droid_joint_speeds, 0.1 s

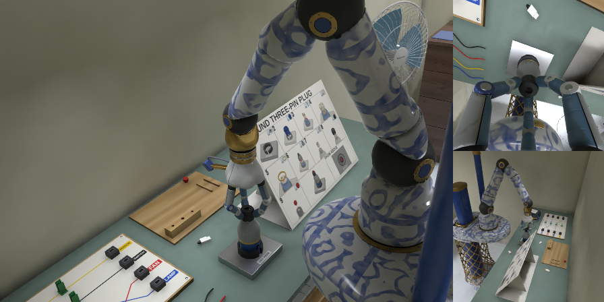R joints -64 24 -51 133 34 36 89, 368 102 149, 0 0 -100, -21 -98 0, 27, tips 0 -22 145, 19 10 146, -18 11 146. Torso joints 588. Base. Camera -148 714 795, 58 -63 -51, -76 -64 -8

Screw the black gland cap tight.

[-0.24, 0.18, -0.33, -0.01, 0.33, 0.15, 1.27, 0.91, 0.000, 0.000, 0.000, 0.000, 0.000, 0.000, 0.000, 0.000, 0.000, 0.000, 0.000, 0.000, 0.00]
